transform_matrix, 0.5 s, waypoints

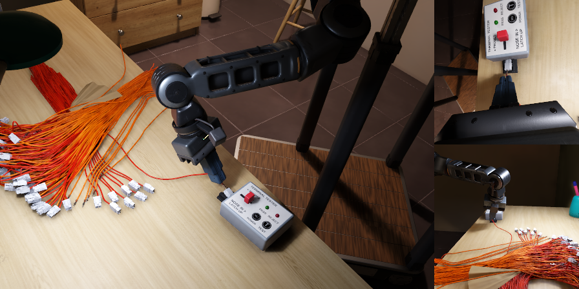R 411 583 36, -47 10 -87, 49 86 -17, 1. Camera 388 1179 697, 4 -72 -69, -98 -15 10
matrix: -0.731 0.490 -0.475 0.411 0.508 0.856 0.101 0.583 0.455 -0.167 -0.874 0.036; gripper: 0.001

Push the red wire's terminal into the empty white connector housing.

matrix: -0.730 0.490 -0.476 0.409 0.509 0.855 0.100 0.584 0.456 -0.169 -0.874 0.036; gripper: 0.000
